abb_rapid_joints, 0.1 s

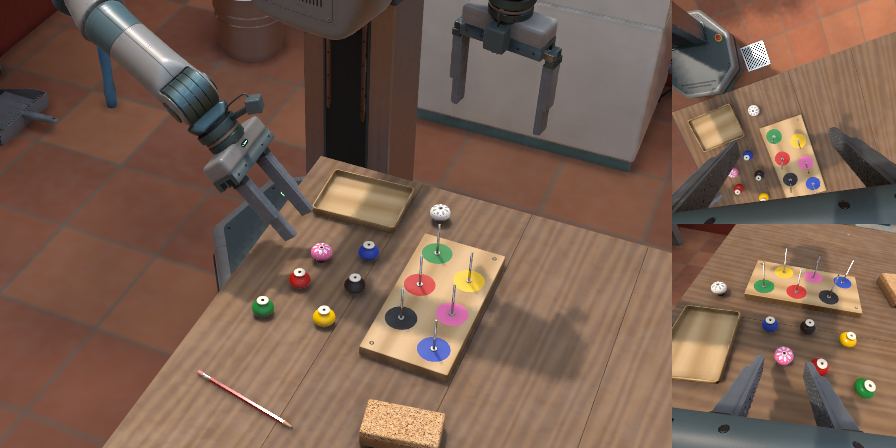R joints 93 -6 -100 73 -61 44 -36, 562 326 72, -15 65 -74, 98 21 0, 56. L joints 115 -3 75 108 61 97 70, 375 571 280, 0 0 -100, 0 100 0, 128. Torso joints 603. Camera 1646 1157 1250, -62 -43 -66, -57 82 0
T_ROB_R: MoveAbsJ [93.1,-6.0,-99.9,72.6,-60.6,44.3,-36.0], vmax, fine, tool0;
T_ROB_R: g_MoveTo 56.1;
T_ROB_L: MoveAbsJ [114.9,-3.2,74.8,108.0,61.2,96.8,70.0], vmax, fine, tool0;
T_ROB_L: g_MoveTo 128.0;
Set_torso [602.6];

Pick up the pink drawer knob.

T_ROB_R: MoveAbsJ [91.4,-8.4,-100.5,70.0,-61.3,43.6,-36.5], vmax, fine, tool0;
T_ROB_L: MoveAbsJ [114.8,-3.1,74.8,108.0,61.3,96.8,70.0], vmax, fine, tool0;
